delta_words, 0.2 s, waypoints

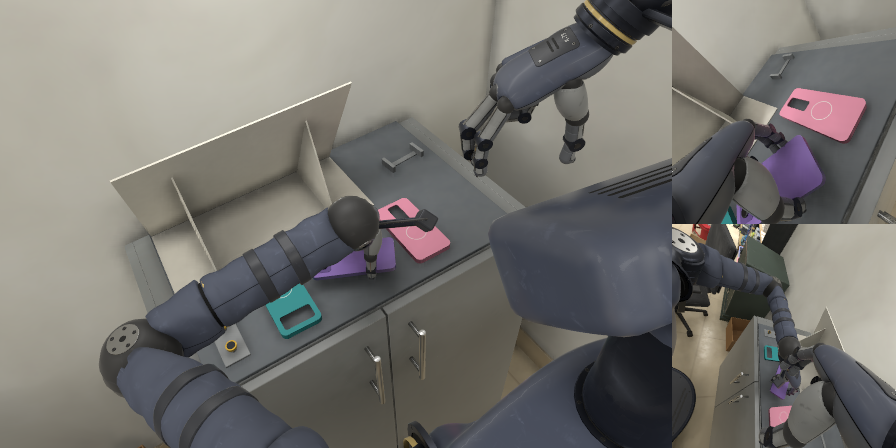R 159 371 431, 1 100 0, -100 1 1, 77, tips 15 1 124, 24 93 125, 6 93 126, -10 40 66, -22 39 59. L -21 689 576, 0 100 1, -1 1 -100, 65, tips 15 -7 124, 24 -87 126, 6 -87 125, -10 -43 56, -22 -42 51. Base. Camera 739, -9 72 69, 99 12 0

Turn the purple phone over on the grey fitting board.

R right 0 close 1t500500500i500500500m500499500r500500500l500500500 L down 16 tipaway 0 close 15t502467494i499517499m500516498r500500500l500500500 B500500500
